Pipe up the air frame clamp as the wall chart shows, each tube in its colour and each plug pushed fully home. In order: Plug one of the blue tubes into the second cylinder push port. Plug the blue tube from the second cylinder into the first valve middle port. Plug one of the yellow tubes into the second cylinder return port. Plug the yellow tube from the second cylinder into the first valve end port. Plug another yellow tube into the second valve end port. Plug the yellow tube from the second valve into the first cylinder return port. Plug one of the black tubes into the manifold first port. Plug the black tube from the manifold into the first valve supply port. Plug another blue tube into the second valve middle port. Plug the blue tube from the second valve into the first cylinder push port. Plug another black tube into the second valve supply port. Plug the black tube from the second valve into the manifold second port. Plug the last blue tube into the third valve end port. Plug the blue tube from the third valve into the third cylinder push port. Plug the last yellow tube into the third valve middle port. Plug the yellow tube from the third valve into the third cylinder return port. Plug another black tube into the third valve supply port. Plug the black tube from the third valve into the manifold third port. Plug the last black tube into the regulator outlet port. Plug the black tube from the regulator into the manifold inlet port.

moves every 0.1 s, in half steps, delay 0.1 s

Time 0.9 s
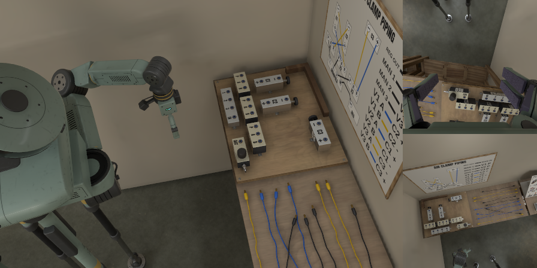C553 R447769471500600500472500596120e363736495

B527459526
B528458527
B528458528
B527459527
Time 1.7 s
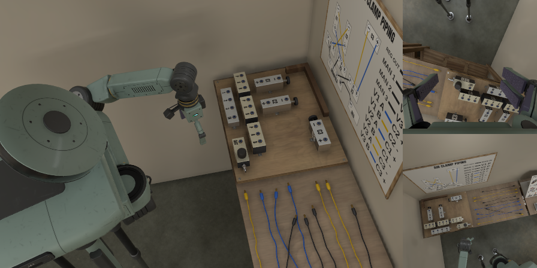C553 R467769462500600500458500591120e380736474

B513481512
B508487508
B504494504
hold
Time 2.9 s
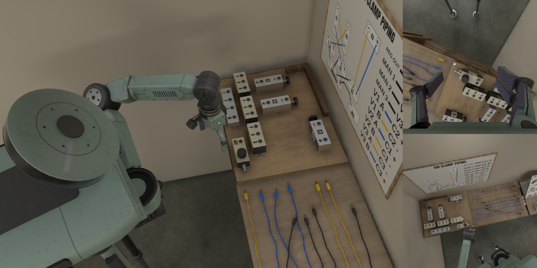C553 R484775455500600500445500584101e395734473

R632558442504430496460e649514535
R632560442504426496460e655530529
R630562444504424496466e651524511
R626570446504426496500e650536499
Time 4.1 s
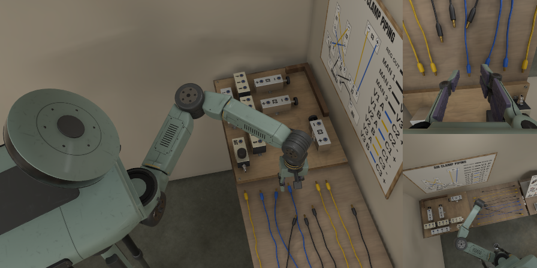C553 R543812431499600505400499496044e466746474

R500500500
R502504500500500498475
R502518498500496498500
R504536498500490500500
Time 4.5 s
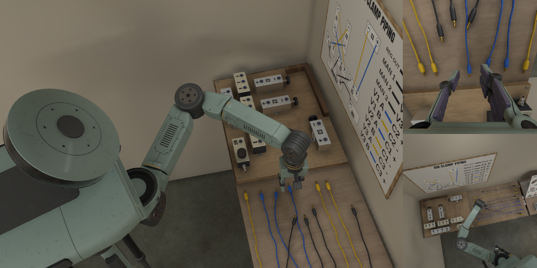C553 R543814430500600505400500496039e466747474

R504548498500488500500
R504550498500488500500
R502544498
R502532500
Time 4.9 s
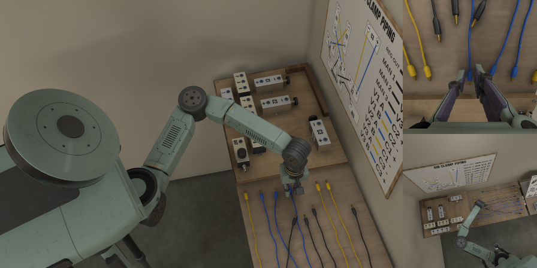C553 R544824430499600505401500488019e468751474

R500516500
R500506500500500498500
hold
hold
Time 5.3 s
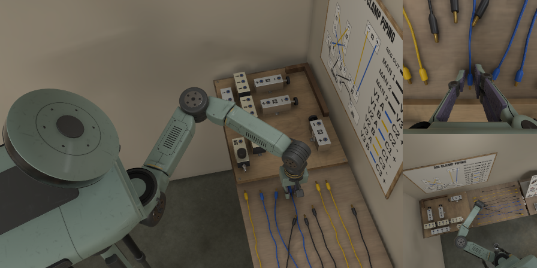C553 R544825430500600505401501488019e468752474

R500504500500500500481
R502502500
hold
hold
hold
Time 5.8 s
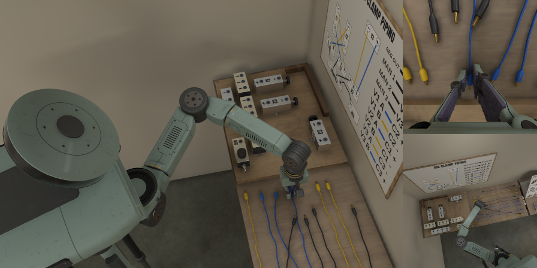C553 R544825430500600505401500488011e468752474

R500496502
R498474504
R497446510498496500500
R490414533488482499500
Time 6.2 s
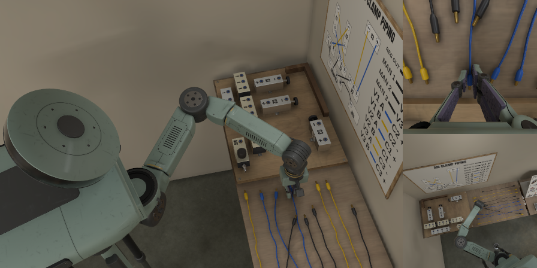C553 R544822430500600505401501488010e466749474

R482398559478468496500
R476392584469454492500
R473404596465446489500
R472420610461440485500
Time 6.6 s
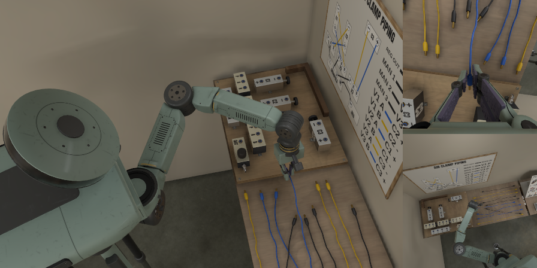C553 R541804441504600492405501469010e454746479

R473442616462438479500
R471462620464436475500
R469476627466434468500
R471488622471434466500
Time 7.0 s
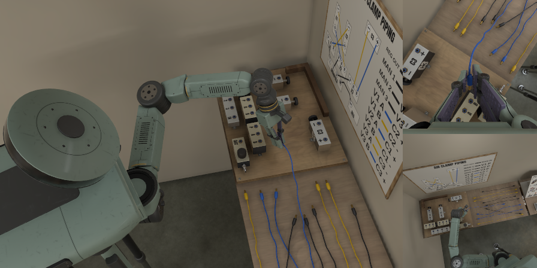C553 R535791464526593472428499431010e430751484

R475494624475434464500
R479496626481434459500
R483496628487436459500
R496496633491436459500
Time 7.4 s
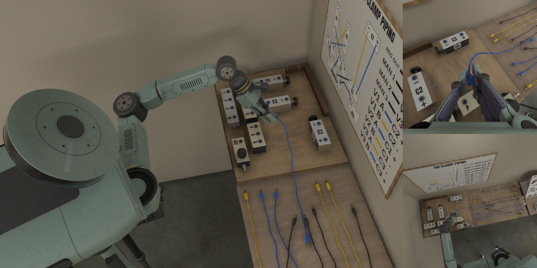C553 R530789490560576476466498406010e407764484

R512500631495442462500
R524516613500454470500
R529530592502464476500
R524542556503480486500
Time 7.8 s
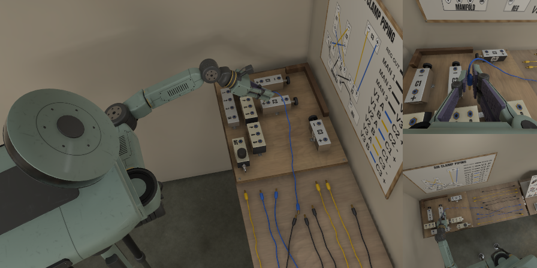C553 R531789516583556502505496400010e398773482

R514544527
R507530510502498500500
R502512502
hold
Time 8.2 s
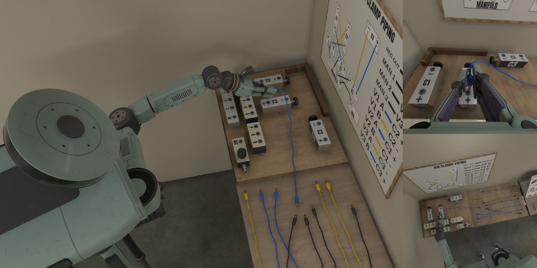C553 R534797524586551510514497401010e400779482

hold
hold
hold
hold
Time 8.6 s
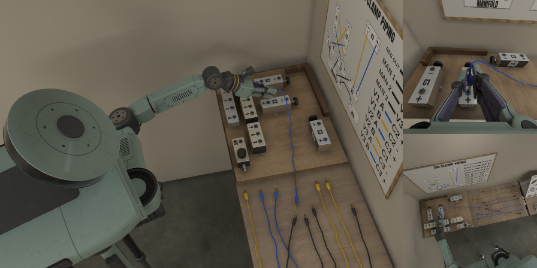C553 R534797524585551511514497401010e400779482

hold
hold
hold
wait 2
R502514502
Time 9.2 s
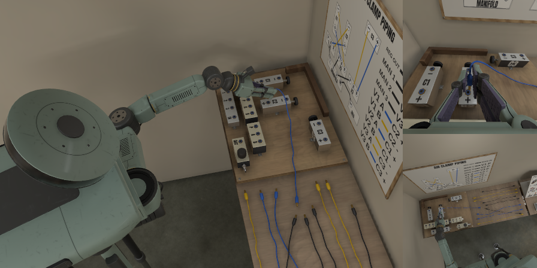C553 R534797524585551510514497401010e400779482

R504528504
R502532504
R500526502
R500522500
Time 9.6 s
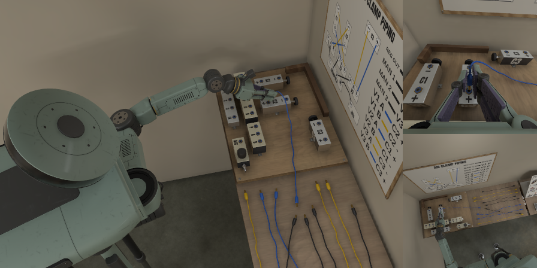C553 R535802525585551510514497401010e400781482

R500518500
R494510498
R488506497
R482506497
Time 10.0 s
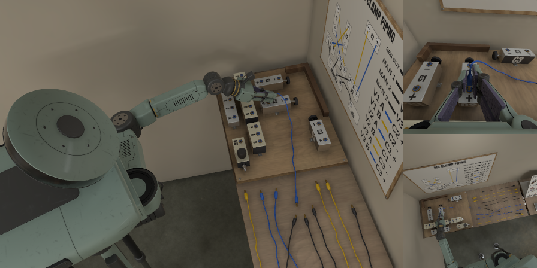C553 R534803524586550511514498401010e399784482

R480508497
R486516497
R492522499
R496526498498500500500
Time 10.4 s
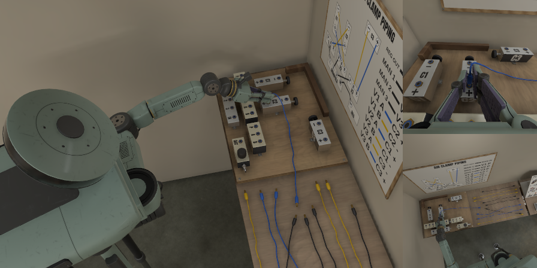C553 R532804524586550511514497401010e397784481

R496524500498500496500
R498526500
R500526500
hold
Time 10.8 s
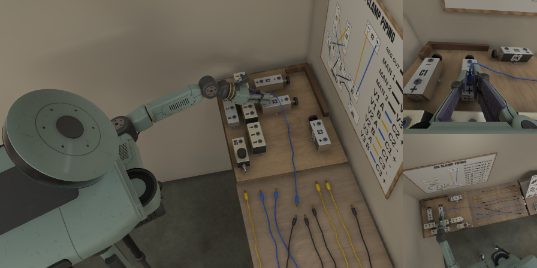C553 R531806524588546511514497401010e396788480

hold
R500508498
R500498498
R500496498
hold
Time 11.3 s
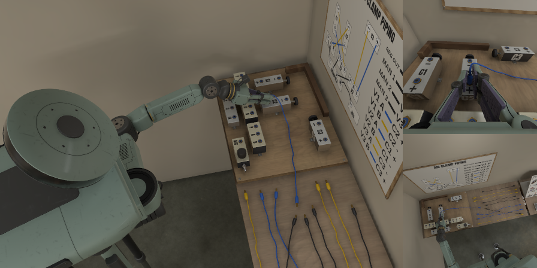C553 R531806524587547511514497401010e396787480

hold
hold
R500496498500500500519
hold
hold
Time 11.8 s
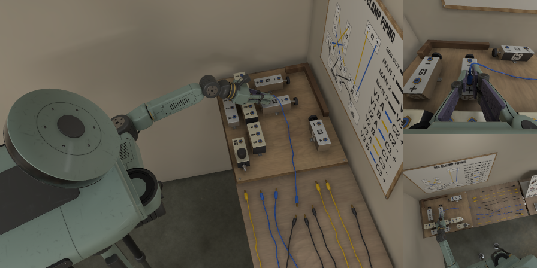C553 R531806524587548511514497401010e396786480

hold
hold
hold
R488492499
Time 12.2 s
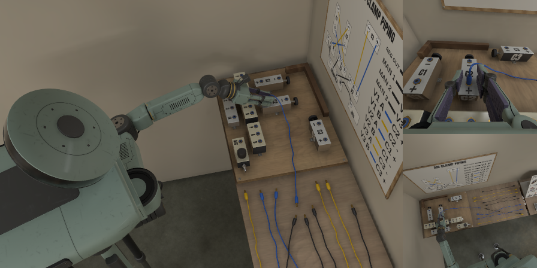C553 R531805524587548511514497401029e396786480

R466478495
R458452477500496504500
R470426446499488510500
R498424416495480520500
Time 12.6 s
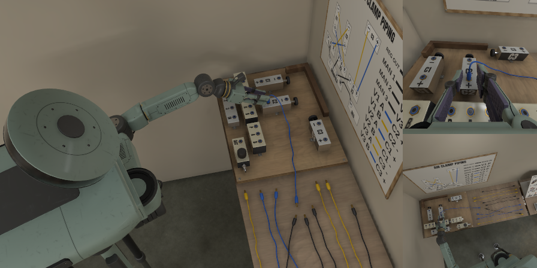C553 R525799521586549513516497401029e389778478

R518446396494472527500e521374506
R532470387490466531500e555398514
R537488377487458535500e596396517
R540496369481450540500e635378512
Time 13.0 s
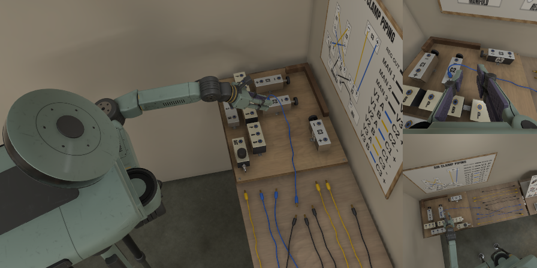C553 R528789502574563524534497406029e393759480

R542500367477446542500e669400506
R542502365471444540500e687448502
R540504365465442539500e690492496
R538508369461442537500e677500481
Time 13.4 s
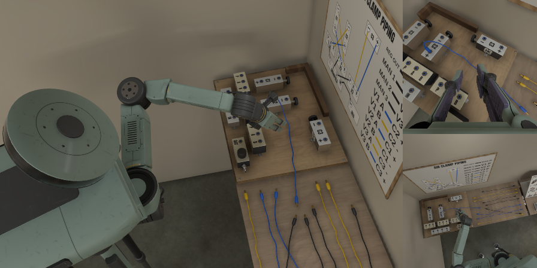C553 R536789475542584534566498425029e424740481

R536516367458444531500e656500468
R534530369460448527500
R531552381461452521500
R528568392463456515500
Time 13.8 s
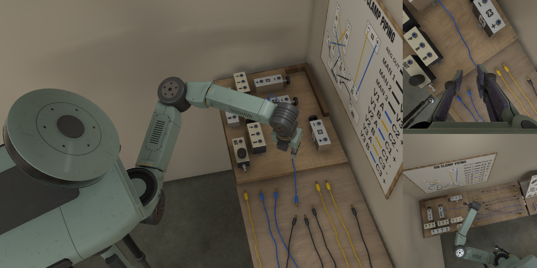C553 R543792448510598519590499457029e457741476

R522582414469464508500
R515584435476474504500
R511574457484484503500
R506552473
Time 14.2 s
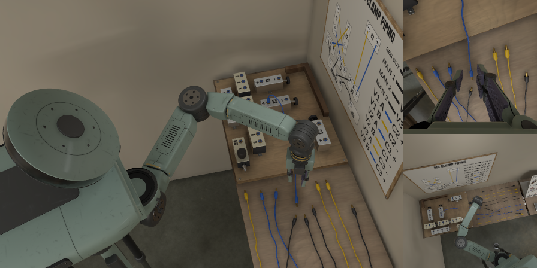C553 R548808429499600498598501483029e469751473

R503528488498498498500
hold
hold
hold
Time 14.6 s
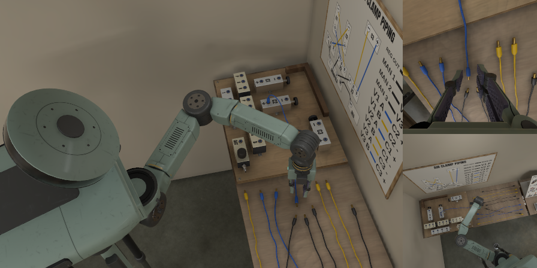C553 R549815426499600495599500486029e471755473

hold
R496522500498494500489
R492544501498490500500
R492554501
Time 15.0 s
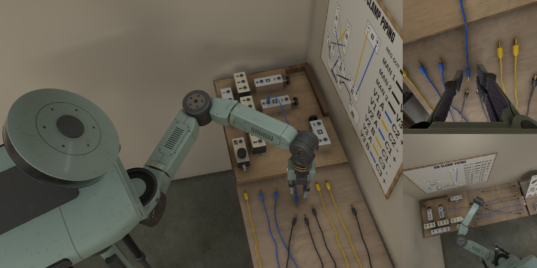C553 R548818426499600494599500488027e471755474

R496540500500498500500
R498524500
hold
hold
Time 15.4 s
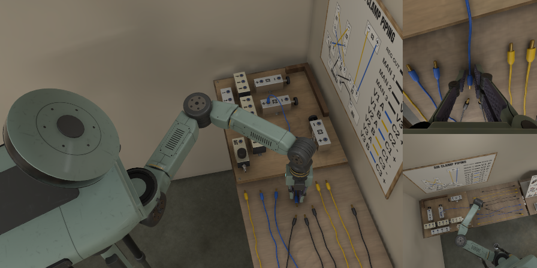C553 R548825426499600494600500490018e470759475

hold
R500500500500500500481
hold
hold
hold
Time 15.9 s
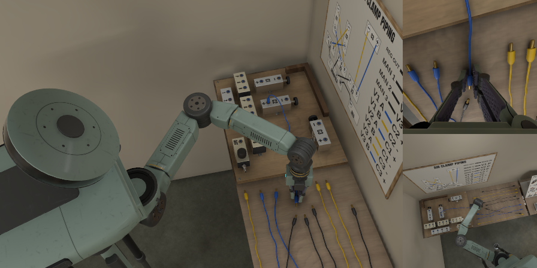C553 R548825426499600494600500490011e470759475

hold
hold
R500484502
R498460504e496488500
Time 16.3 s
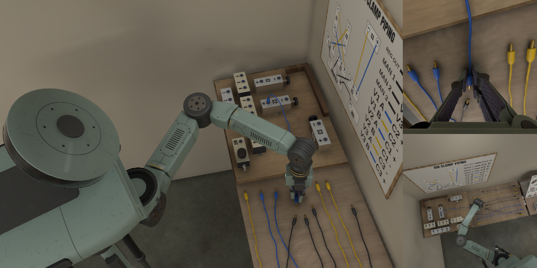C553 R548825426499600494600500490010e470759475

R495428518504504500500
R493402537512512499500
R488388555518520497500
R483388569520524495500
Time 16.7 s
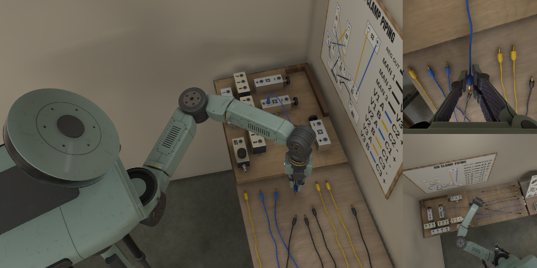C553 R546806433501600501598500483010e466749474

R478400586524528494500
R475418600526530494500
R472440610527532490500
R469462619529534488500e412490525
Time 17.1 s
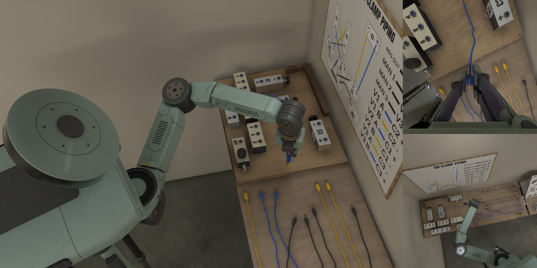C553 R542789450507599515594499465010e457740475

R465476625529536484500e400506528
R465486629529538482500e390518526
R463492629529538480500
R465494627526540478500
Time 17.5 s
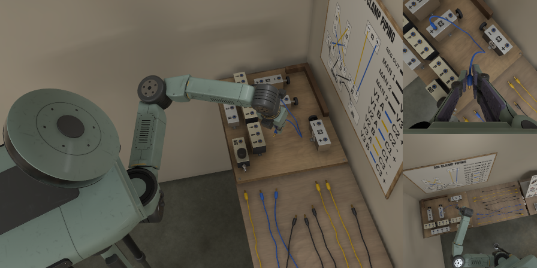C553 R535785475524592531581498441010e437740481

R463494627524540476500
R461494629522540474500
R461494629522538472500
R462494633520536470500
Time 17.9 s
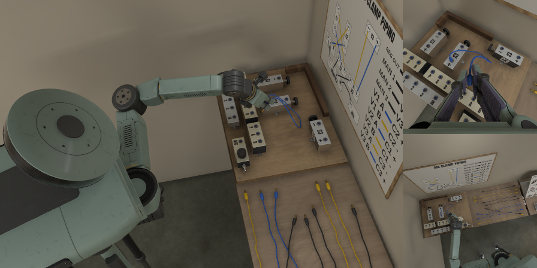C553 R527783502549580535561498420010e412751483

R462496631516534471500
R462496633514534471500
R464500633512530473500
R464508633508528475500
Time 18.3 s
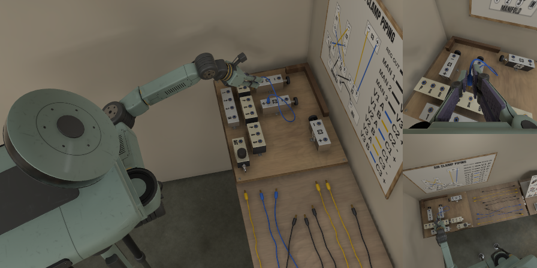C553 R520782529571565528539497408010e397769482

R467528621506524479500
R475550594507518483500
R483562567505512490500
R491556537
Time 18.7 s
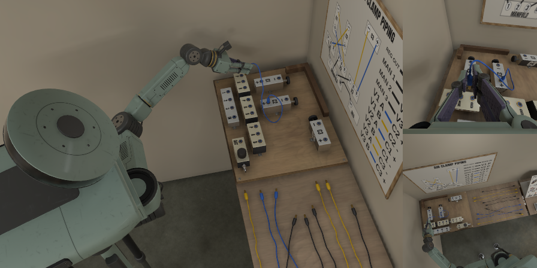C553 R513789552583553518523496403010e400784482

R497538516
R500518504
R500504500500500500500
hold
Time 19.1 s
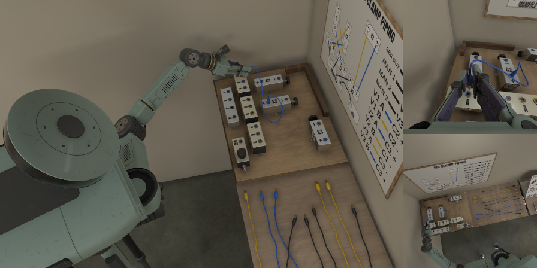C553 R512796556584552517522497403010e402789482

hold
R496512500
R494526500
R494532500
R498528498
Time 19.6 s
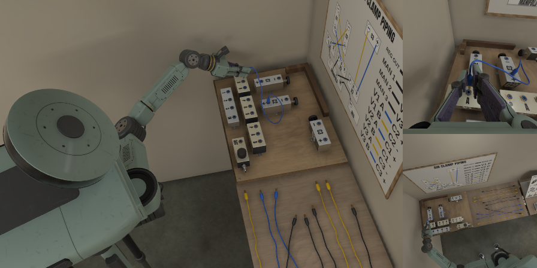C553 R512798556584552517522497403010e402791481

R500522498
R500518500
R496510498
R492508497
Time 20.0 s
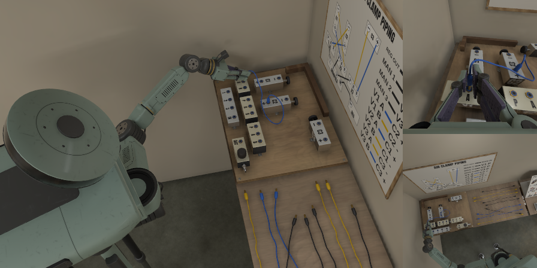C553 R511802556584551518522497403010e401794480

R486508495
R484510495
R488516497
R494522498498500502500
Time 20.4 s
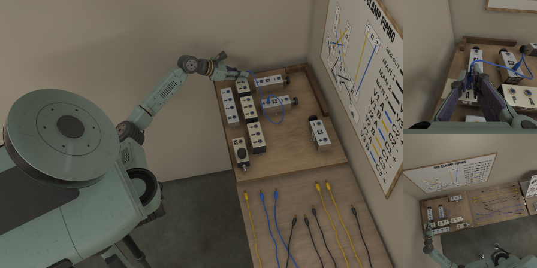C553 R509802555584551518522497403011e399795479

R498524500500500498500
R498524500500500496500
R500526500
R500528500
